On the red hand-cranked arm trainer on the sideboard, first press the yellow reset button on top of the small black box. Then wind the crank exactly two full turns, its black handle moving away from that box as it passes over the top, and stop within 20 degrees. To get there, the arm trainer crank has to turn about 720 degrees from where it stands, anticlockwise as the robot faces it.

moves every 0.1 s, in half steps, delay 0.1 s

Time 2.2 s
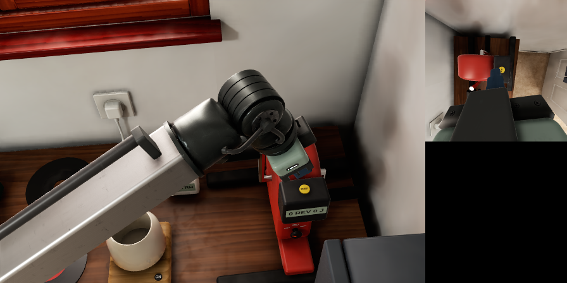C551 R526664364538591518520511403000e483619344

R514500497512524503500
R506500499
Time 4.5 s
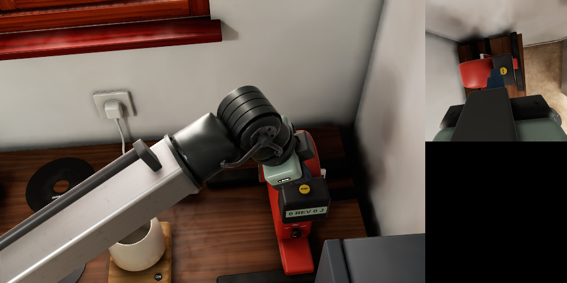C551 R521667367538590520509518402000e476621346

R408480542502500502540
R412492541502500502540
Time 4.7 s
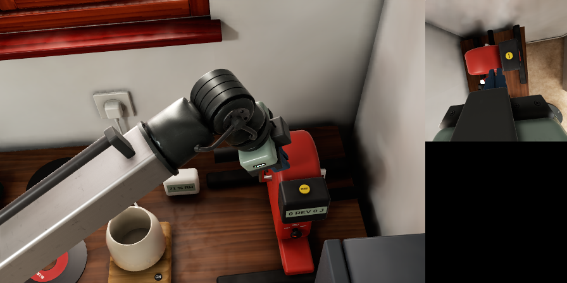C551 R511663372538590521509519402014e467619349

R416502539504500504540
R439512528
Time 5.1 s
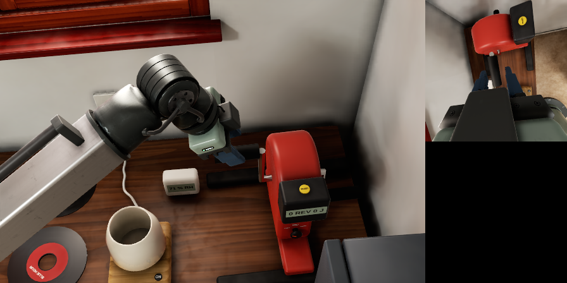C551 R496664379536590523508521403050e454621353

R494504503
hold
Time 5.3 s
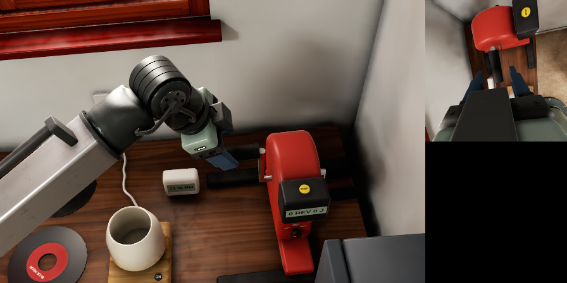C551 R494665379536590523508521403058e453622354

hold
R504508502
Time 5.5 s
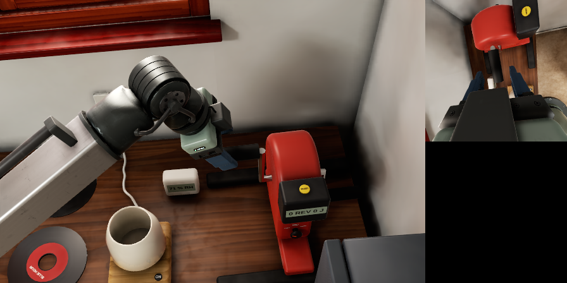C551 R494665379536590523508521403058e454622354

R509520505
R513532509
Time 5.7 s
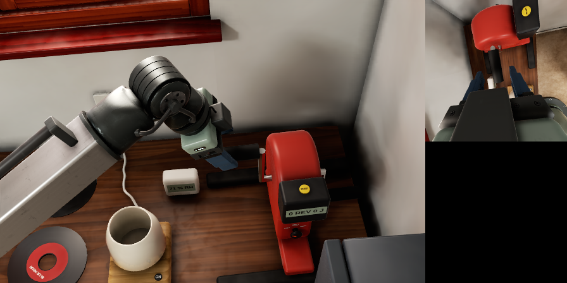C551 R495667380536590523508521403058e454623354

R517540510
R519544512
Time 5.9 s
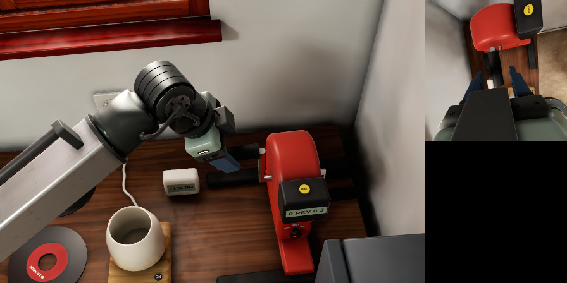C551 R496670381536590523508521403058e456627355

R517542510500498500488
R511530507
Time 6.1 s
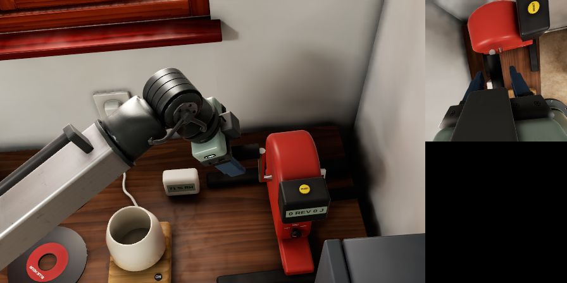C551 R498675382536591523509521403058e458631356

R506518503500500500470
R504510504
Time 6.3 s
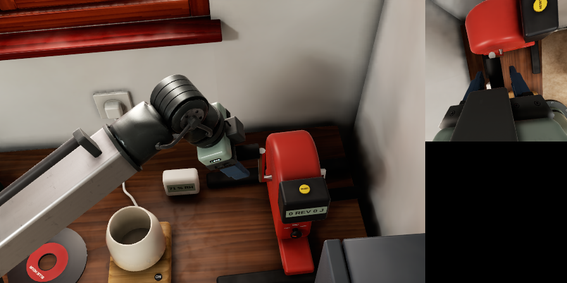C551 R499678383536590523509521403049e459633357

R502506502
hold
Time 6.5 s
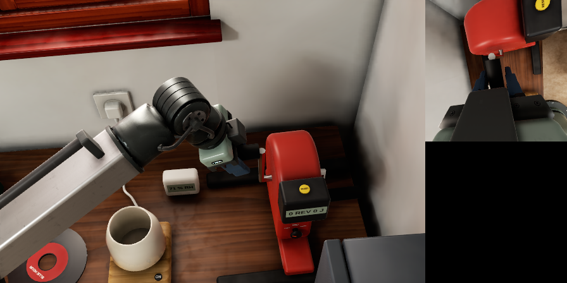C551 R500679383536590523509521403033e459634357

hold
R499502510
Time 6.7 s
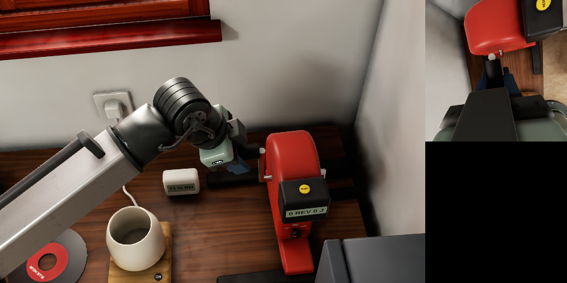C551 R500679383536590523509521403033e459634357

R498502522
R497508545
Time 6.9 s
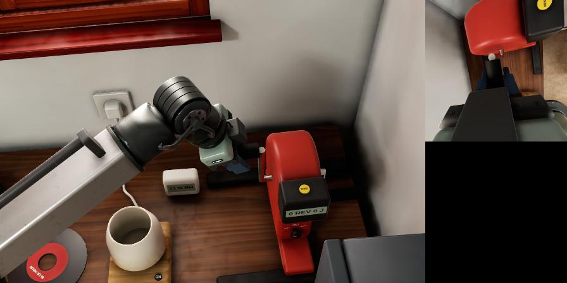C551 R500679385536591522509521403033e459634359

R494516559
R493536569
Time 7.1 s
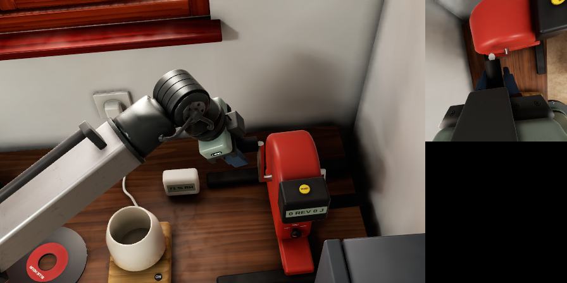C551 R499681391536591522509520403033e458635364

R493554573
R494574563
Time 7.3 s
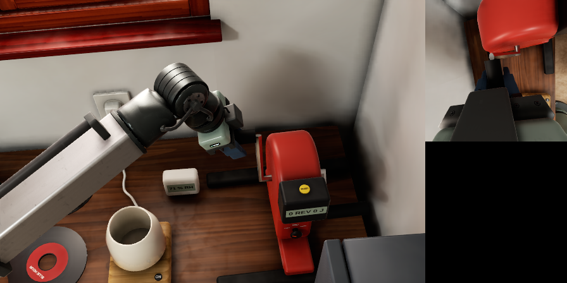C551 R498686398536591522509520402033e458640371

R495588551
R497598528
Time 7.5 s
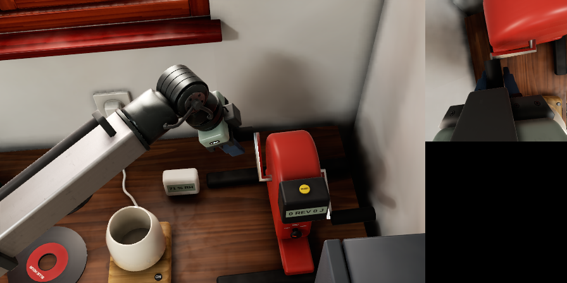C551 R498695404536590522509521403033e458648376

R499606510
R500602484
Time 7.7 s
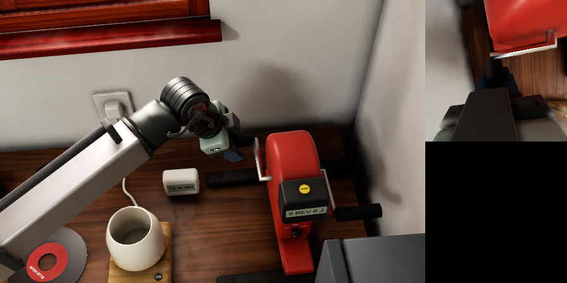C551 R498706406536590522509521403033e457658378

R502600466
R505588447
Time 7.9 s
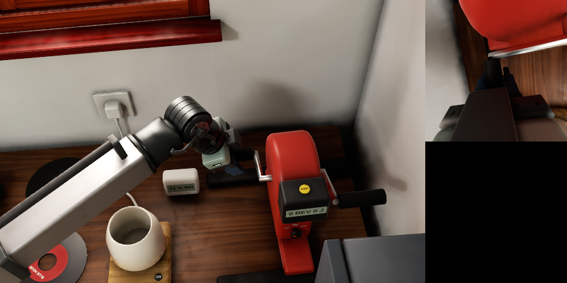C551 R498717402536591522509520403033e457667375

R505576435
R508558421
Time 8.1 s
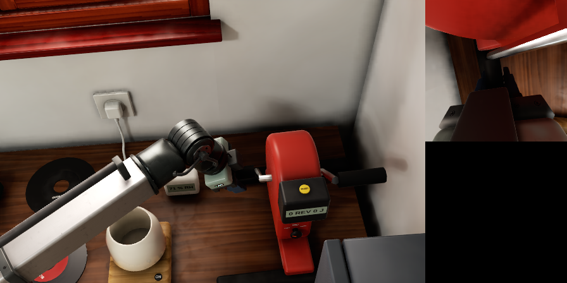C551 R499724396536590522509521403033e457674368

R507538413
R509512411
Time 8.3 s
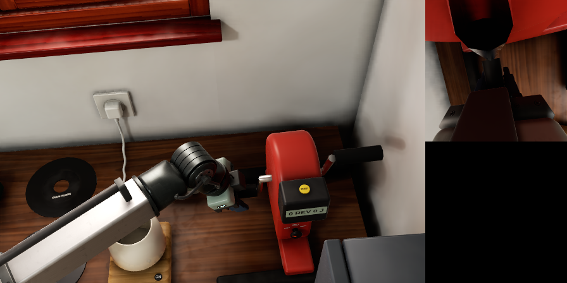C551 R499729387536591522509521403033e458678360

R508490407
R509464413
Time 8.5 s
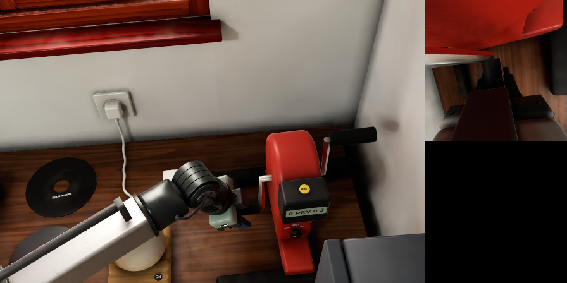C551 R500728377536591522509521403033e458678351

R508444421
R508422437
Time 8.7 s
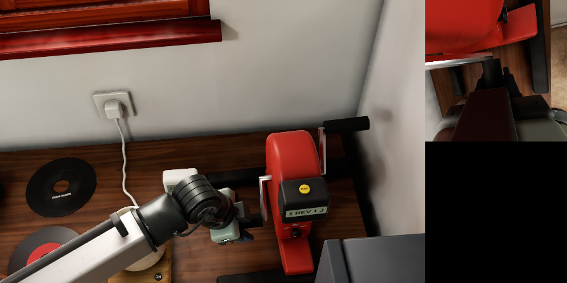C551 R501723369536591523509521403033e459673344

R505408453
R503394474
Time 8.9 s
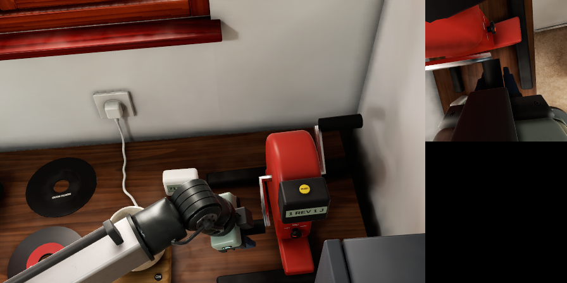C551 R502714363536590523509521403033e459665338

R502394496
R498392520
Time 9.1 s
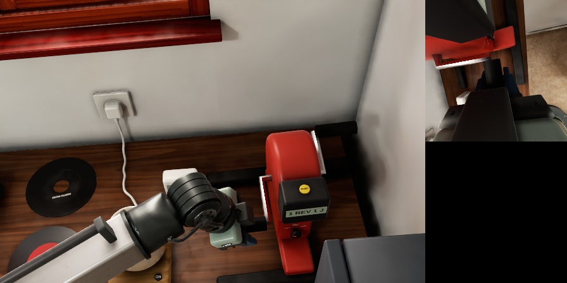C551 R502703361536591523509521403033e459655337

R496400541
R496414559
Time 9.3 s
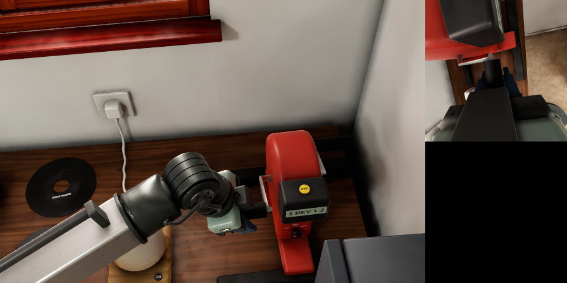C551 R501692364536591522509521403033e459645340

R493426573
R493444585
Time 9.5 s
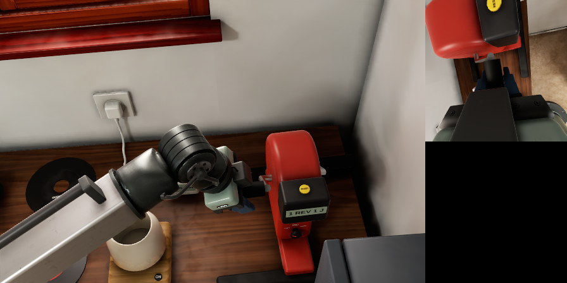C551 R501684372536591522509520402033e459638347

R491464591
R492490597
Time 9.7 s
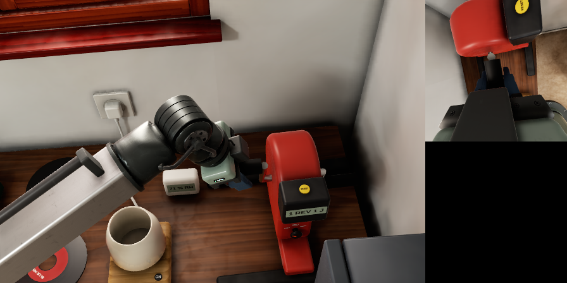C551 R500680381536591522509520402033e459635355

R492512595
R493538587
